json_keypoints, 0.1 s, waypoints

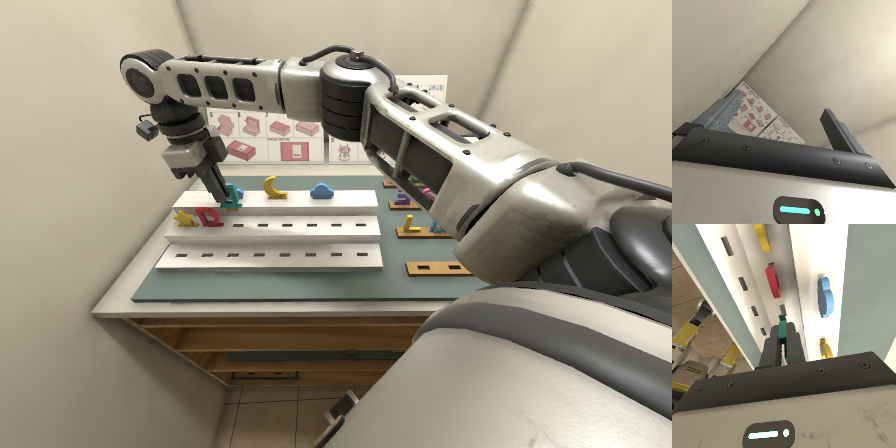R 552 -96 155, -6 -7 -100, 79 -61 0, 8. L 458 84 763, 83 -54 -14, -38 -74 56, 110. Base. Head -38 44. Camera 105 -50 435, 57 -44 -69, -62 -79 0
{"right": {"points": [559.0, -87.0, 274.4, 540.7, -87.3, 155.0, 563.1, -104.6, 154.9]}, "left": {"points": [358.0, 148.1, 780.1, 433.5, 36.1, 799.6, 482.4, 131.8, 726.5]}, "base": [0.0, 0.0, 0.000], "head": [-0.664, 0.767]}

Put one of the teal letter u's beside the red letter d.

{"right": {"points": [559.1, -85.0, 250.8, 544.7, -86.6, 131.2, 560.6, -98.8, 131.1]}, "left": {"points": [357.8, 147.8, 780.2, 433.2, 35.7, 799.7, 482.3, 131.4, 726.6]}, "base": [-0.5, 0.0, 0.000], "head": [-0.658, 0.765]}
